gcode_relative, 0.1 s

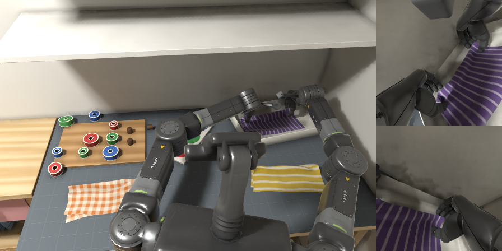R 835 -215 30, 14 2 -99, 98 13 14, 32, tips 15 24 124, 21 71 125, 4 70 125, -13 70 121, -28 72 109. L 759 -46 29, 14 0 -99, -99 1 -14, 32, tips 15 -23 124, 21 -71 125, 4 -70 125, -12 -71 121, -28 -73 109. Base. Camera -251 19 855, 73 14 -67, 19 -98 1

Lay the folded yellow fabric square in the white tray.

T1 G91 G1 X-0.2 Y0.0 Z2.2
T2 G91 G1 X0.0 Y0.3 Z2.4 A0.0 B0.0 C0.0 S31.8
